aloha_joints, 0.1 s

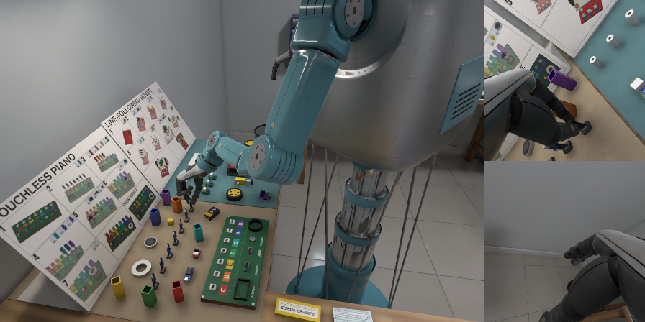R joints 64 36 -78 94 35 -68 64, 542 -165 255, 0 0 -100, 100 0 0, 96, tips 15 -12 123, 21 106 124, 4 106 125. L joints -7 30 -13 91 -12 -66 63, 341 429 41, -14 16 -98, -75 -66 0, 0, tips 15 -39 124, 17 -54 125, 6 -44 71. Torso joints 494. Base. Camera -376 774 668, 67 -52 -53, -62 -78 -2
[-0.122, 0.518, -0.228, 1.593, -0.217, -1.158, 1.094, 0.00, 0.015, -0.039, 0.124, 0.017, -0.054, 0.125, 0.006, -0.044, 0.071, 1.110, 0.632, -1.354, 1.646, 0.608, -1.187, 1.110, 1.00, 0.015, -0.012, 0.123, 0.021, 0.106, 0.124, 0.004, 0.106, 0.125, 0.494, 0.000, 0.000, 0.000]

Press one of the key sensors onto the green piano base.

[-0.120, 0.518, -0.228, 1.590, -0.219, -1.155, 1.095, 0.00, 0.016, -0.050, 0.121, 0.018, -0.044, 0.122, 0.006, -0.044, 0.069, 1.110, 0.632, -1.355, 1.646, 0.608, -1.187, 1.109, 1.00, 0.015, -0.012, 0.123, 0.021, 0.106, 0.124, 0.004, 0.106, 0.125, 0.494, 0.000, 0.000, 0.000]
